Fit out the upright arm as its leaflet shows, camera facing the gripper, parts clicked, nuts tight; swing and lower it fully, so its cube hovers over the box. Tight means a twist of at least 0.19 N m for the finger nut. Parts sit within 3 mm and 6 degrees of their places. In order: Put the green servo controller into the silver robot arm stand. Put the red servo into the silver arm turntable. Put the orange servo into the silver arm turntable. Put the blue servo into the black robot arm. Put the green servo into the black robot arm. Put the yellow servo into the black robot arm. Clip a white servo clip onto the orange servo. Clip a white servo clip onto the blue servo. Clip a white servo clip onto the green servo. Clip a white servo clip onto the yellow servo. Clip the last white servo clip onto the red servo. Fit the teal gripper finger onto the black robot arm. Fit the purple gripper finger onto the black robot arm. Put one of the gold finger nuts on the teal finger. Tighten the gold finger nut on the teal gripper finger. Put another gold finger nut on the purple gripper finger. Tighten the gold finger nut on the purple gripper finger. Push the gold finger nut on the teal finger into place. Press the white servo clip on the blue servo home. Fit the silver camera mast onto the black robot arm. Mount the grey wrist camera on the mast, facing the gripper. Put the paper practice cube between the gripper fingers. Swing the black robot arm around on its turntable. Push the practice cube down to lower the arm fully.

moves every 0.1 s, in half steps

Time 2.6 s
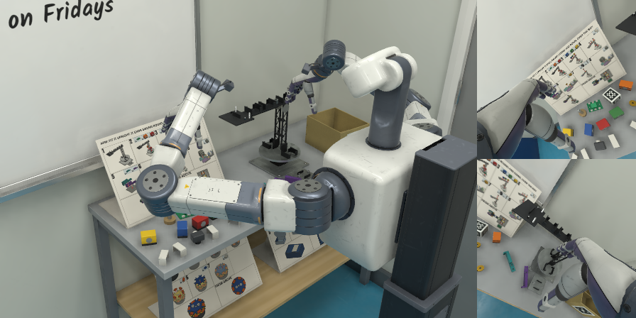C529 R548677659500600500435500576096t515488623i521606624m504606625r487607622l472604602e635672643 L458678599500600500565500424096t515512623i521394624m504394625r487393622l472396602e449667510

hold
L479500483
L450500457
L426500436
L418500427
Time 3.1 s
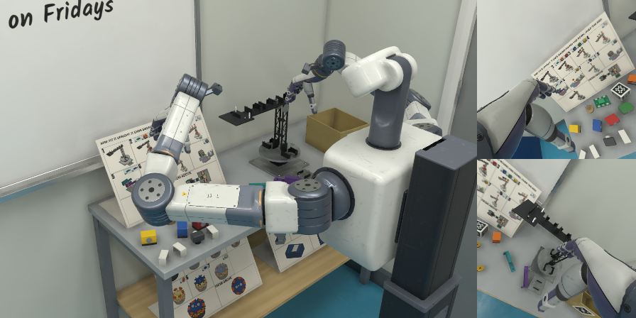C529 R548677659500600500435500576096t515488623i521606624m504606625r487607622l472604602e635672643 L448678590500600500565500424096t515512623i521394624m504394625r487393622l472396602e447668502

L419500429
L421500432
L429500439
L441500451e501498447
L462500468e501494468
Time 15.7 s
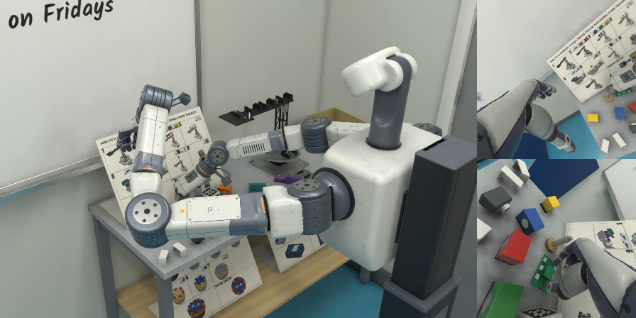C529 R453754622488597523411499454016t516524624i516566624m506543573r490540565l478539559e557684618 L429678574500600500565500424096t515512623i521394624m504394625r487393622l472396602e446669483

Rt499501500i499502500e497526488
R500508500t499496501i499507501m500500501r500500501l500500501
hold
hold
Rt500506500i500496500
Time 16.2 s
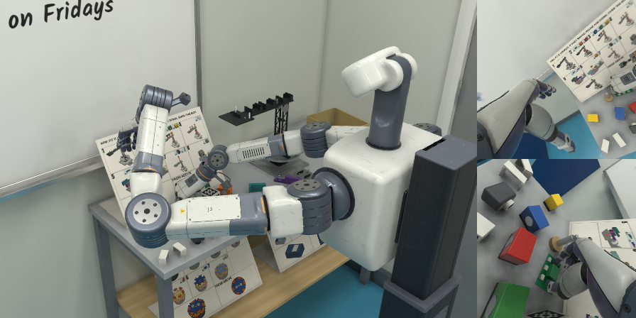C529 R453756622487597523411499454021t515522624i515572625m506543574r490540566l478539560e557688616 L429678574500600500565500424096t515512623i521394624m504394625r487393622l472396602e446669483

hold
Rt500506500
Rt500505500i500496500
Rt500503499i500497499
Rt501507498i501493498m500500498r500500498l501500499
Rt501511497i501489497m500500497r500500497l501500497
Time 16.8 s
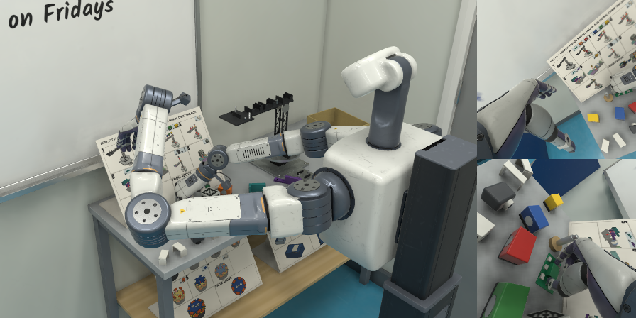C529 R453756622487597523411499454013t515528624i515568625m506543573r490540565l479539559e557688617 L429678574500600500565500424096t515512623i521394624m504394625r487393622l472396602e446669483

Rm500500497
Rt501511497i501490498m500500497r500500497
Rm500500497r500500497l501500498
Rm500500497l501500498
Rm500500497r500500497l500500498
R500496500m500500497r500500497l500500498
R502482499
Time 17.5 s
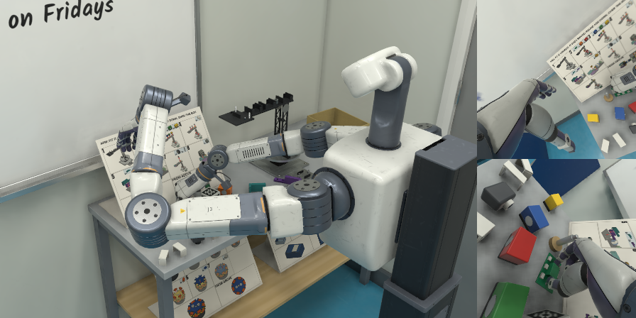C529 R453756622488597523411499454012t515528624i515567625m507543567r490540560l479540554e557687617 L429678574500600500565500424096t515512623i521394624m504394625r487393622l472396602e446669483

R503462498i502490498m500500497r500501497l500501498
R513436491499494498500
R524416486499490498500
R549416498499488498500m500501498r499501499l500501499
R574430518499488498500e571452568
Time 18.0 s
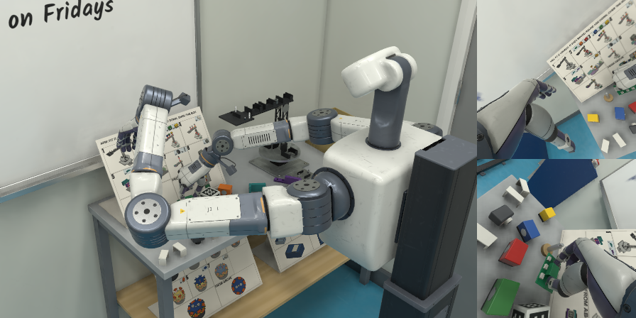C529 R458741620487597522414500449012t515529624i516567625m507544564r490541557l478541552e564679625 L429678574500600500565500424096t515512623i521394624m504394625r487393622l472396602e446669483

R594456541499490498500
R603478554499494498500m500501500r500502499l500501499
R605494560499496498500
R603500564e598498543
R602504567499498498500e600500535
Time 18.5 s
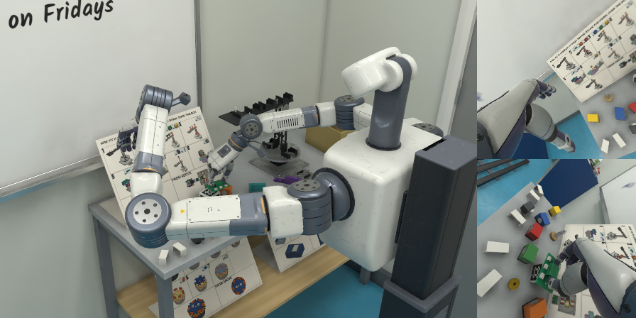C529 R482735632486597521417500445013t515529624i516567625m507545563r490543556l478542551e588674640 L429678575500600500565500424096t515512623i521394624m504394625r487393622l472396602e446669483

R602504567499498498500e595500528
R602506567e598504521
R601504565499496498500e594504515
R602506567e592508508
R601508565e589506503
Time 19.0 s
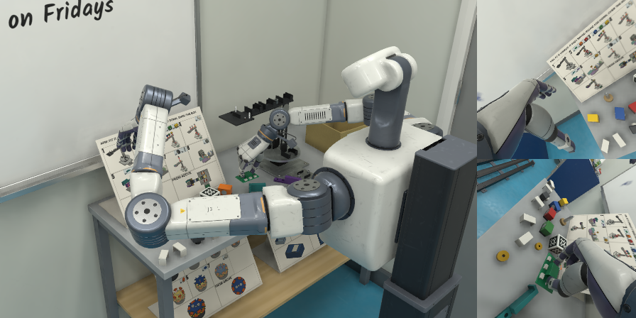C529 R507736649486597521418500443013t515529624i516567625m507545563r490543556l478542551e612675645 L429678575500600500565500424096t515512623i521394624m504394625r487393622l472396602e446669483

R601510565500498500500e582502501
R601510565500496500500
R599510566500494500500
R599514566
R600518563500494500500
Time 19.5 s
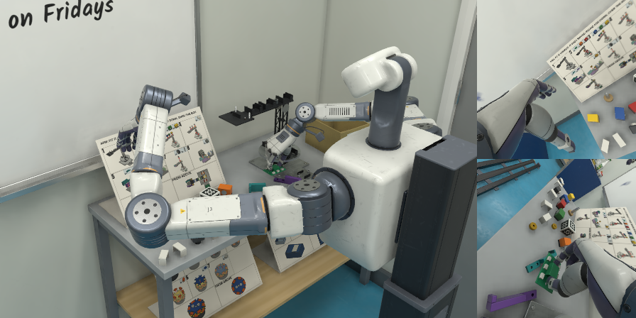C529 R532738665485597520420500440013t515529624i516567625m507545563r490543556l478542551e631677644 L429678575500600500565500424096t515512623i521394624m504394625r487393622l472396602e446669483

R600522563500494500500
R597524563500494500500e547500488
R593528561500494500500
R576530550500494500500
R557530534
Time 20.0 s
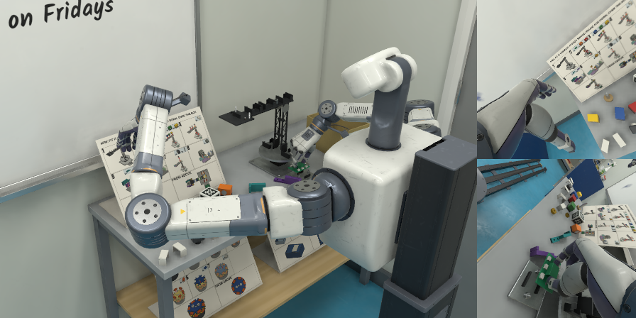C529 R556745679483597519423500436013t515529624i516567625m507545563r490543556l478542551e642679641 L429678575500600500565500424096t515512623i521394624m504394625r487393622l472396602e446669483

R529518519500498500500
R512508507
R500500500
R500500500502500499500
hold
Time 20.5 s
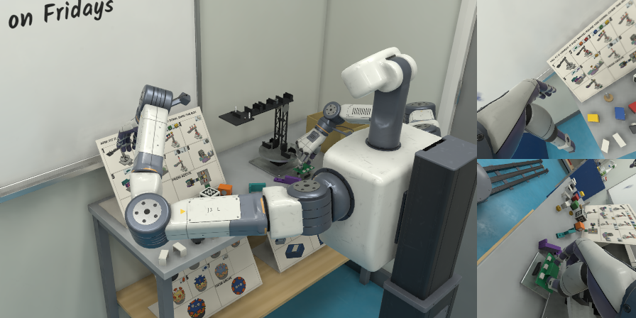C529 R559747682483597519424500435013t515529624i516567625m507545563r490543556l478542551e643680640 L429678574500600500565500424096t515512623i521394624m504394625r487393622l472396602e446669483

hold
R500502500
R500506500501500502500
R500510500
R502512499501500502500
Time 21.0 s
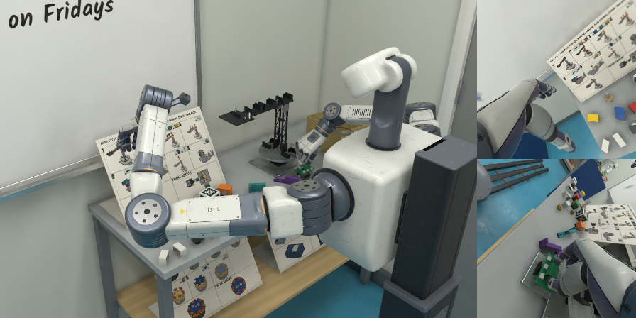C529 R559748682483596520424500435013t515529624i516567625m507545563r490543556l478542551e643680640 L429678574500600500565500424096t515512623i521394624m504394625r487393622l472396602e446669483

R500512500
R500510500
R500508500
R500510500
R500512500
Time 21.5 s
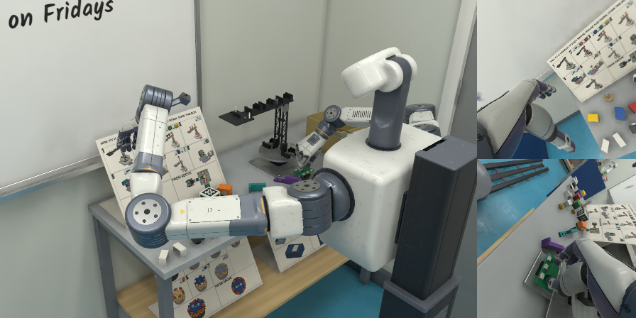C529 R560750682482596521424499435013t515528624i516567625m507545563r490543556l478542551e643681640 L429678574500600500565500424096t515512623i521394624m504394625r487393622l472396602e446669483

R500500500
hold
hold
hold
hold
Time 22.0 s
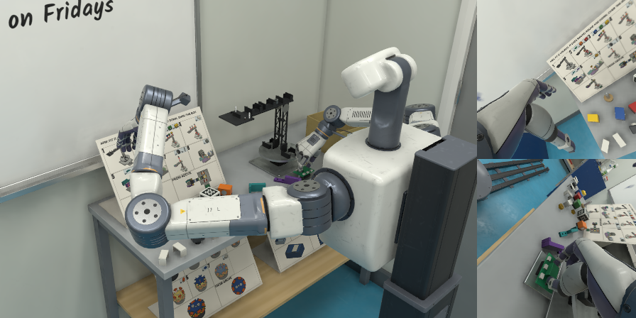C529 R560750682482596520424500435013t515528624i516567625m507545563r490543556l478542551e643681640 L429678574500600500565500424096t515512623i521394624m504394625r487393622l472396602e446669483

hold
R498488501497500499500
R499478503495500496500
R501478502
hold
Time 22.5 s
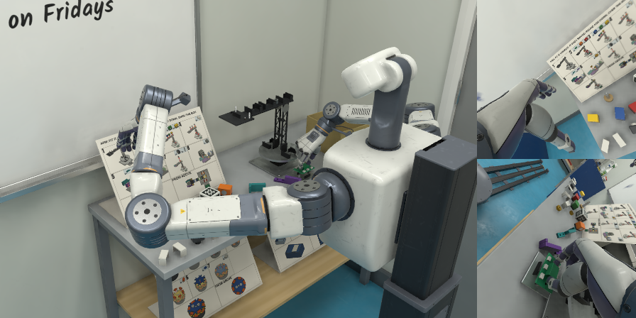C529 R560747682484597519424500435013t515528624i516567625m507545563r490543556l478542551e643680640 L429678575500600500565500424096t515512623i521394624m504394625r487393622l472396602e446669483

hold
hold
R498502501
R499506498501500502500
R499510498502500503500
R500512500502500503500
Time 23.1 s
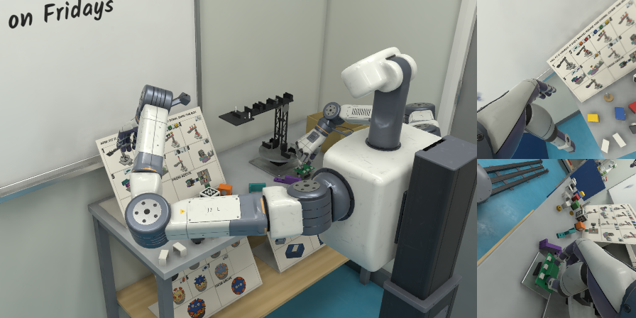C529 R559748682483597519424499435013t515528624i516567625m507545563r490543556l478542551e643680640 L429678574500600500565500424096t515512623i521394624m504394625r487393622l472396602e446669483

R500512500502500503500
R500510500
R500510500
R500510500
R499510498
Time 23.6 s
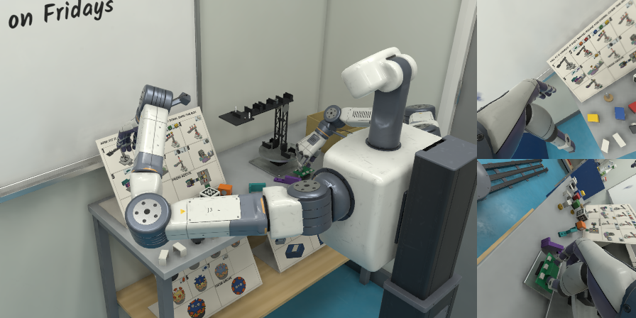C529 R559750682482596520424499436013t515528624i516567625m507545563r490543556l478542551e643682640 L429678574500600500565500424096t515512623i521394624m504394625r487393622l472396602e446669483

R500500500
hold
hold
hold
hold
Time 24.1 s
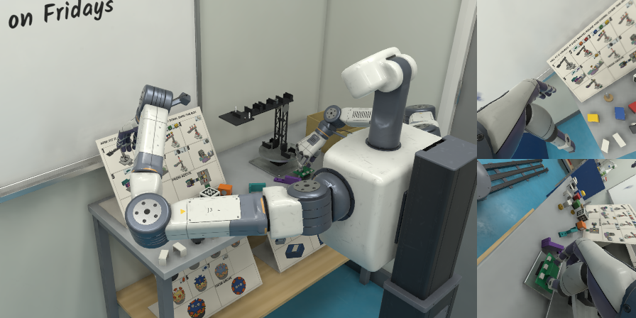C529 R559750682482596520424499435013t515528624i516566625m507545563r490543556l478542551e643682640 L429678574500600500565500424096t515512623i521394624m504394625r487393622l472396602e446669483

hold
R500488500499500498500t501510498i500489497
R500476500498500497500
R500480500
R500492500
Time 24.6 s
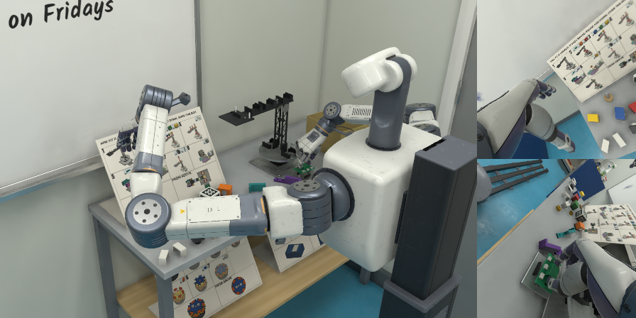C529 R559747682483597519424499435013t515528624i515566625m507545563r490543556l478542551e643680640 L429678574500600500565500424096t515512623i521394624m504394625r487393622l472396602e446669483

hold
hold
R500502500
R499506498502498499500
R499512498502496499500
R500512500502496499500
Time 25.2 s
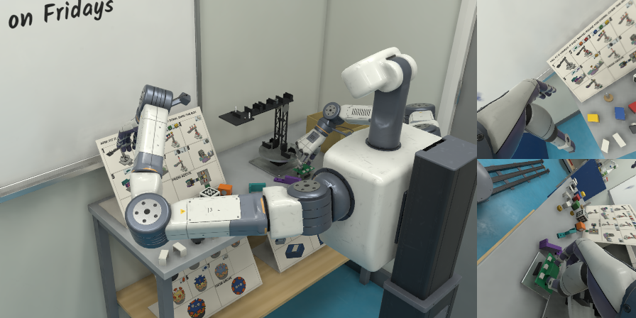C529 R559748682483597520424500434013t516528624i515566625m507545563r490543556l478542551e643681640 L429678574500600500565500424096t515512623i521394624m504394625r487393622l472396602e446669483

R500512500502498499500
R500510500
R499510498
R500510500
R502512499
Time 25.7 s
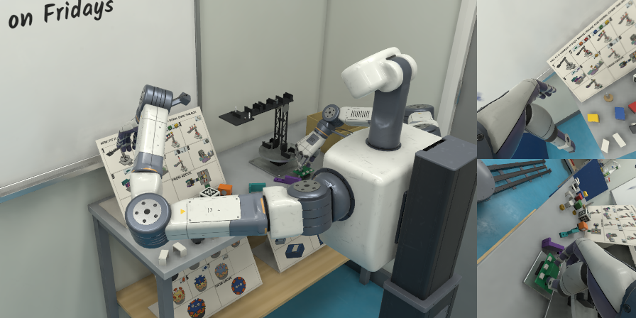C529 R559750682483596520425501434013t516528624i515566625m507545563r490543556l478542551e642682640 L429678574500600500565500424096t515512623i521394624m504394625r487393622l472396602e446669483

R500500500
hold
hold
R500500500t500511497i502490497
hold
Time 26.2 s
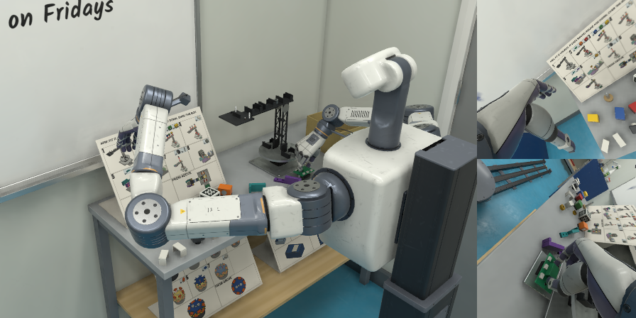C529 R559750682483597520425501434013t516528624i515566625m507545563r490543556l478542551e642682640 L429678574500600500565500424096t515512623i521394624m504394625r487393622l472396602e446669483

hold
R502488499
R502478499501500497500
R502480499
hold
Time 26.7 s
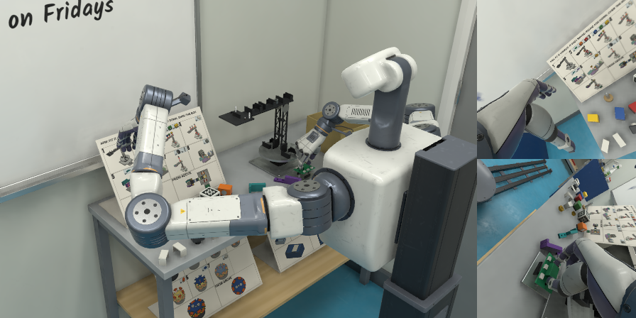C529 R560747682485597520425502434013t515528624i515566625m507545563r490543556l478542551e643681640 L429678574500600500565500424096t515512623i521394624m504394625r487393622l472396602e446669483

hold
hold
R500502500
R500506500502502503500
R498510501505502504500
R500512500505502504500
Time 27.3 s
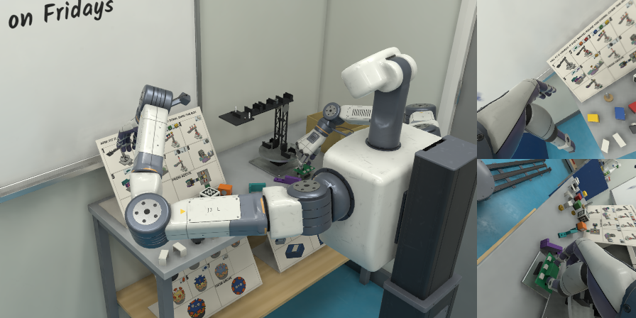C529 R560748682483596522424502435013t515528624i515566625m507545563r490543556l478542551e644681640 L429678574500600500565500424096t515512623i521394624m504394625r487393622l472396602e446669483

R500512500502502503500
R500510500
R500510500
R499510498
R500510500
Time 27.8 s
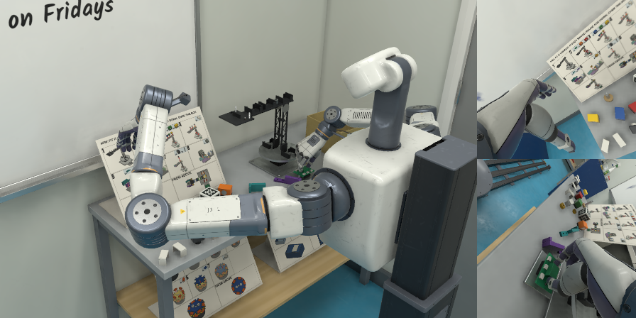C529 R560751682482596523424501435013t515528624i515566625m507545563r490543556l478542551e644682639 L429678574500600500565500424096t515512623i521394624m504394625r487393622l472396602e446669483

R498510501
R500510500
R500508500
R500500500
hold
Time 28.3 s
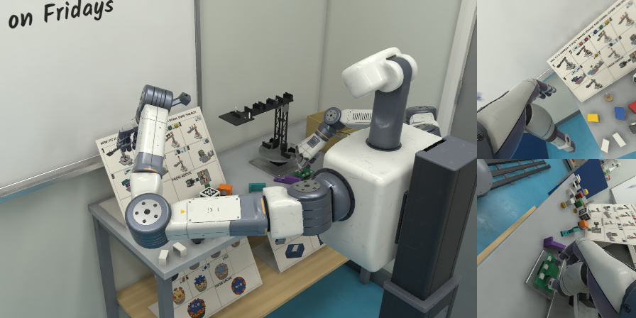C529 R559751682482596523424502435013t515528624i515566625m507545563r490543556l478542551e644683639 L429678574500600500565500424096t515512623i521394624m504394625r487393622l472396602e446669483

hold
hold
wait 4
R501504502501500502500
R501508502
hold
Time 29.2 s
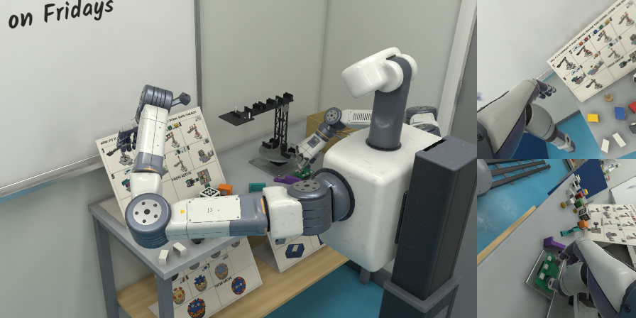C529 R560752682482595524424501435013t515528624i515566625m507545563r490543556l478542551e644683639 L429678574500600500565500424096t515512623i521394624m504394625r487393622l472396602e446669483

R500508500
hold
hold
R500502500
hold
hold
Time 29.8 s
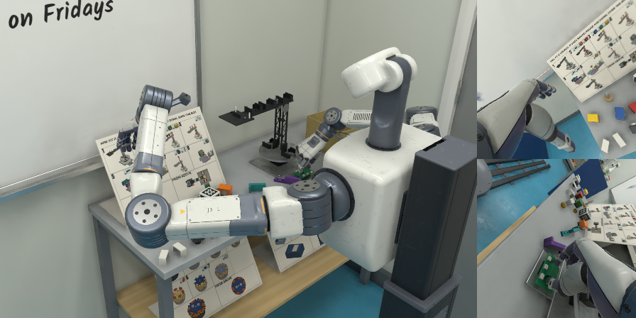C529 R560752682482595524424501435012t515528624i515566625m507545563r490543556l478542551e644683639 L429678574500600500565500424096t515512623i521394624m504394625r487393622l472396602e446669483

hold
R500500500
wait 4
R500502500t500505499i501495499
R500506500t500499500i500499500
R500508500t500498500i500502500
Rt500495500i500505500
Rt500487500i500513500m500499503r500499502l500499501
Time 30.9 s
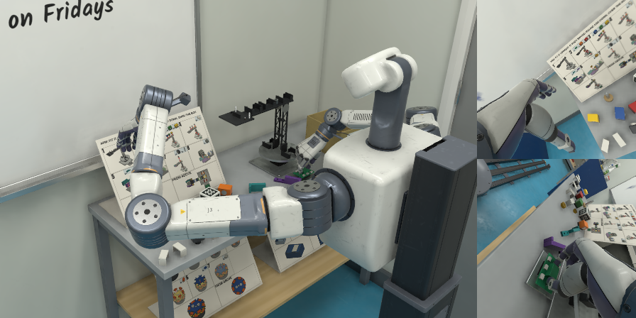C529 R559752682481595524424501435013t515528624i516566624m507545563r490543556l478542551e644683639 L429678574500600500565500424096t515512623i521394624m504394625r487393622l472396602e446669483

Rt500479500i500521501m500499507r500497503l501498504
Rt500476500i499525501m500498507r500498506l500499503
R501508502t500474501i499528501m500499507r500499504l501498505
Rt499473500i499529500m500500505l500500503
Rt499487500i499529499r500500502l500500503
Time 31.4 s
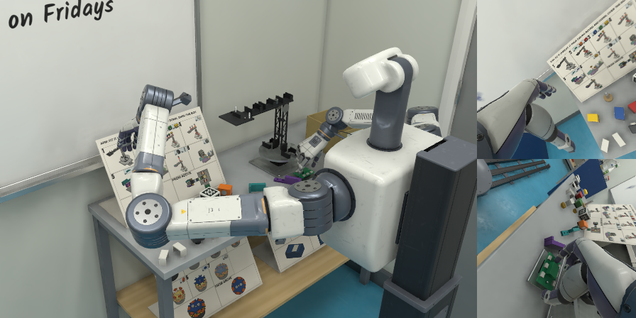C529 R561751682481595524424501436043t515501623i516576624m507543573r490541562l478540556e645683639 L430677574500600500565500424096t515512623i521394624m504394625r487393622l472396602e446669483

Rt500504500i499528498r500500502l500500502
Rt500510501i499529498r500500502
Rt500509501i498530498r500500502
Ri498531497r500500502l501500501
Ri498532496r500500502
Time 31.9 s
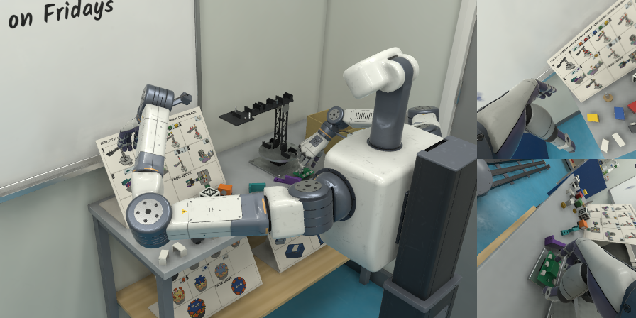C529 R562751683481595524424501436036t515510624i516578625m507544574r490540565l478540558e645683639 L430677574500600500565500424096t515512623i521394624m504394625r487393622l472396602e446669483

R484514494i498532495
R479504490i498533495m500500501r500500501l500499501
R473484484
R453472469i498534494
R441470458503502501500i500490502
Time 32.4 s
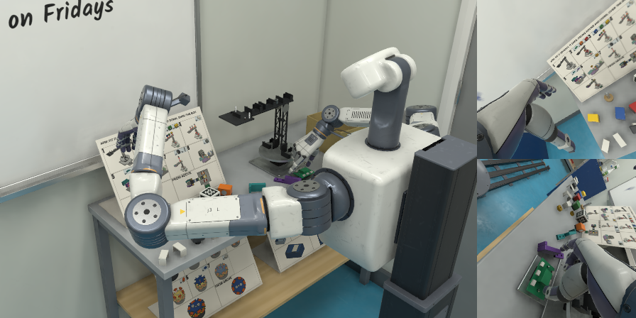C529 R555748679481595523424501435052t515511625i514611620m507544575r490540566l478539560e644682639 L429678574500600500565500424096t515512623i521394624m504394625r487393622l472396602e446669483

R427478438i501476505
R418486427504500502500i501475504e475492509
R411492424i501486501
R410496426502500503500
R410496426502500503500
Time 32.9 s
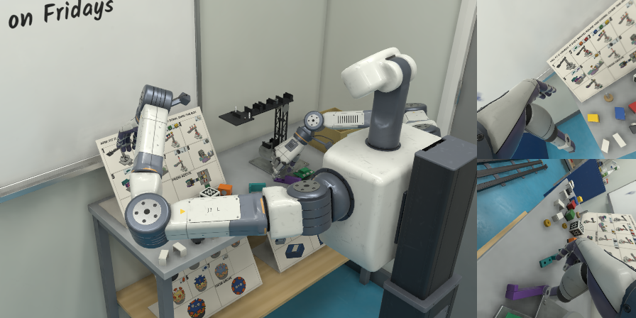C529 R534745661480595526424501435038t515511625i515583625m507544575r490540566l478539560e637681642 L429678575500600500565500424096t515512623i521394624m504394625r487393622l472396602e446669483

R411496424502500503500
R410494423502500503500e437500510
R409496421502500503500e432496509
R410498423502500503500
R412498422502500503500
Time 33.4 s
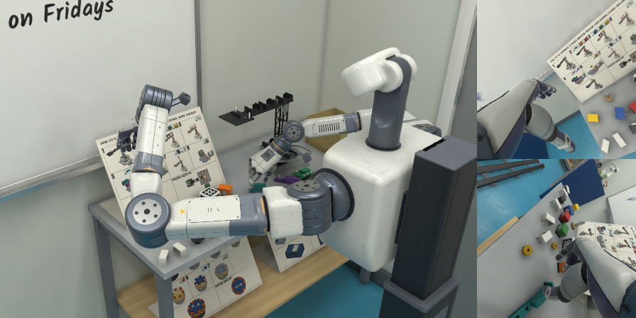C529 R512744642478594527424501436038t515511625i515583625m507544575r490540566l478539560e621682644 L429678574500600500565500424096t515512623i521394624m504394625r487393622l472396602e446669483

R413498423505500504500
R412498422505500504500
R412498422503500505500e411502489
R413500423504500507500
R413500423507500507500
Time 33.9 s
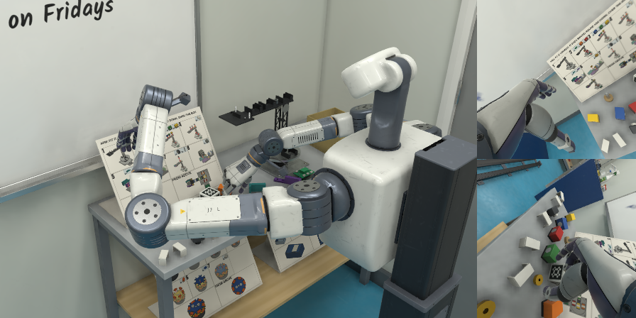C529 R490743623474592531424500436038t515511625i515583625m507544575r490540566l478539560e600683642 L429678574500600500565500424096t515512623i521394624m504394625r487393622l472396602e446669483

R412500422508500509500
R412498422511500509500
R415498422513500513500
R425502430514500514500
R443512447513500513500
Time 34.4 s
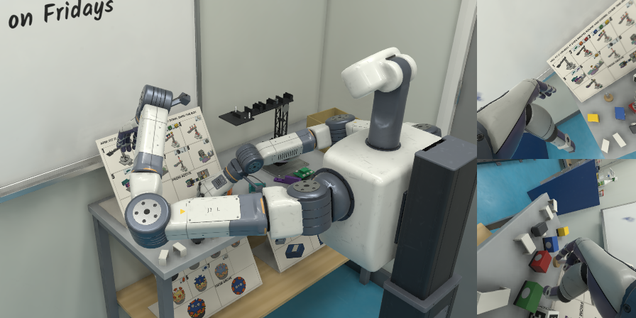C529 R469743605466585540423500436038t515511625i515583625m507544575r490540566l478539560e579688633 L429678574500600500565500424096t515512623i521394624m504394625r487393622l472396602e446669483

R463512467509500511500
R483508485
hold
hold
hold
R502518499502500499500t500502500i500498500
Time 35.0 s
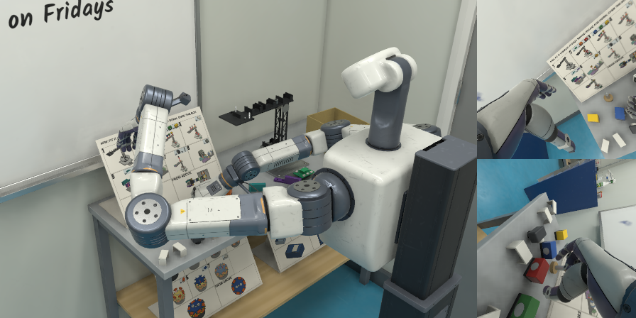C529 R466745602463583542423499436038t515511625i515583625m507544575r490540566l478539560e575692630 L429678575500600500565500424096t515512623i521394624m504394625r487393622l472396602e446669483

R504534499i500495500m500500499
R504540499i500498500m499500500
R503530501t500503500i500496500m500500499e499508496
R500518500t500501500i500501500m500499500e496500498
Rm500499500e500500500
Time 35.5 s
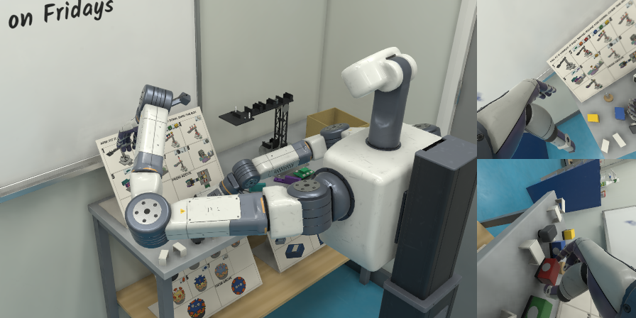C529 R466752602464583543423500436033t515514625i515579625m506544574r490540566l478539560e575694628 L429678575500600500565500424096t515512623i521394624m504394625r487393622l472396602e446669483

Rt500499500m500500501
hold
hold
Rt500505500i500495500
hold
Rt500505500i500495500
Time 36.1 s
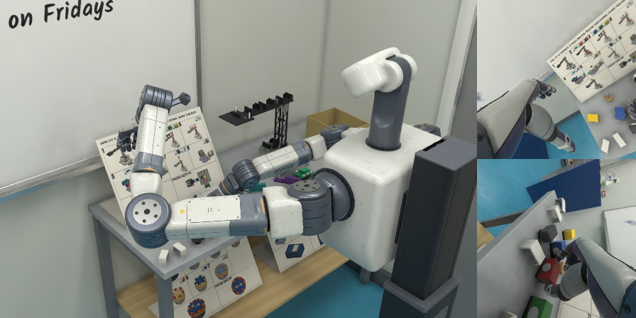C529 R466752602464583543423500436029t515517625i515577625m506544575r490540566l478539560e575695628 L429678574500600500565500424096t515512623i521394624m504394625r487393622l472396602e446669483

Rt500505500i500495500
Rt501500500i500499500
Rt500504499i500496499m500500499
Rt501508499i501491499m500500497r500500497l501501498
Rt501512498i501489498
Rm500500497r500500497l501501497
Rt500512498i501488498m500500497r500500497l501500497
Rm500500497r500500497
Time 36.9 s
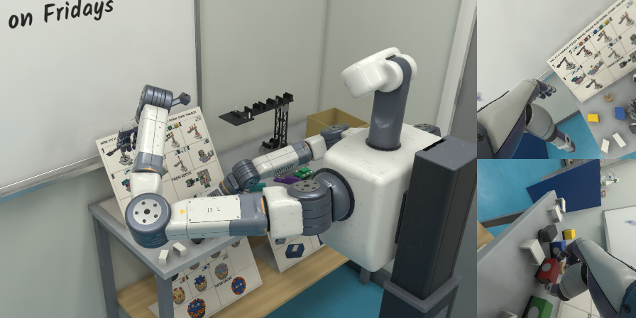C529 R466752602464583543423500436026t515518624i515575625m506544571r490540562l479540557e575695628 L429678575500600500565500424096t515512623i521394624m504394625r487393622l472396602e446669483

Rm500500497r500500497l500500498
R500490500m500500497r500500497l500500498
R502474499
R509450506t501512498m500500497r500501497l500501498
R519428514503500501500
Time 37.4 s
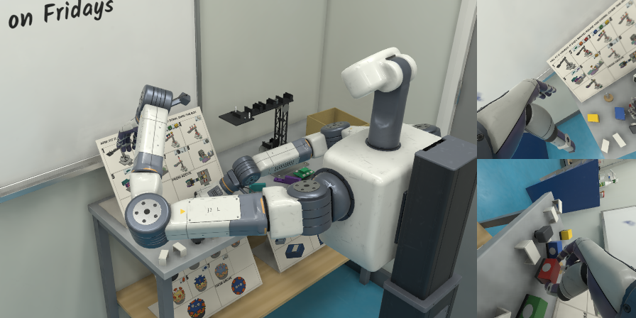C529 R467747603464583543423500436026t515519624i515575625m506544567r490540558l479540553e576692630 L429678574500600500565500424096t515512623i521394624m504394625r487393622l472396602e446669483

R534424533504500502500m500500497l500501498
R553438558504500502500
R569460579m500501498r499501499l500501499
R573476588501500502500e587470541
R574486590501500502500e591468536
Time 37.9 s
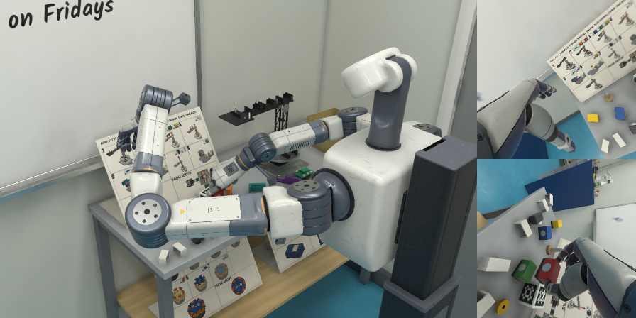C529 R480734617463581545423500436026t515519624i515575625m506545563r490542556l478542551e592684640 L429678575500600500565500424096t515512623i521394624m504394625r487393622l472396602e446669483

R574488590r500502499e589466530
R574488590501502502500e589470522
R573490591503502501500
R574490590503500501500
R574490590
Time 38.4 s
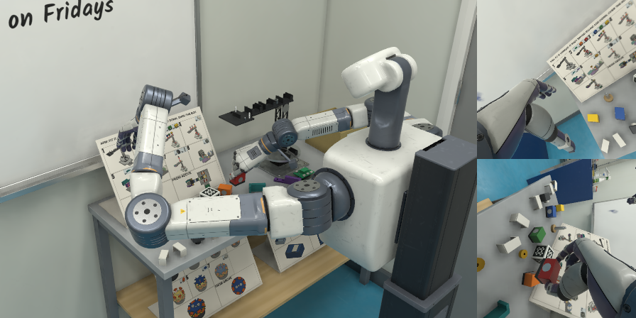C529 R498731639462580547423500436026t515519624i515575625m506545563r490543556l478542551e614676645 L429678575500600500565500424096t515512623i521394624m504394625r487393622l472396602e446669483

R575490592501500502500
R575490592
R575490592501500502500
R576492589503500501500
R575494587504500502500e560498489
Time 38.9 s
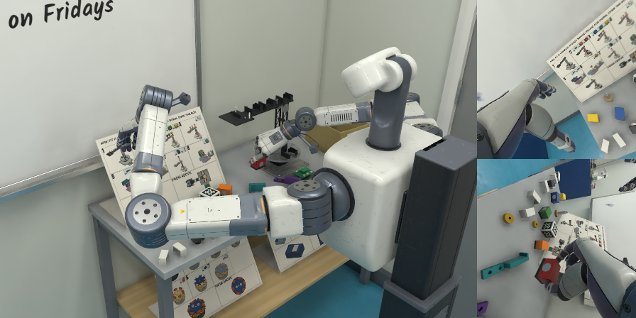C529 R517728662460579548423500436026t515519624i515575625m506545563r490543556l478542551e632674644 L429678575500600500565500424096t515512623i521394624m504394625r487393622l472396602e446669483

R578494588
R577492591502500503500
R579494589
R578496588504498502500
R576496586
